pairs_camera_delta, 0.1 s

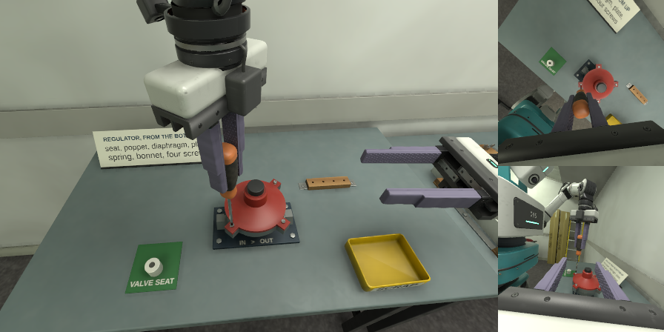R 201 13 335, -100 0 0, 0 -72 70, 70. L -33 13 323, 1 70 72, 54 -61 58, 29. Base. Head 0 46. Camera 489, 0 -70 -72

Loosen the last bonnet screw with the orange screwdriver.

R: position x=+0 y=+0 z=+1 rotation rx=+0.0 ry=+0.0 rz=+0.1 | L: position x=+1 y=-2 z=-3 rotation rx=+0.0 ry=-7.5 rz=-7.7 grip=-29 | head pan=-0.1 tilt=+0.0
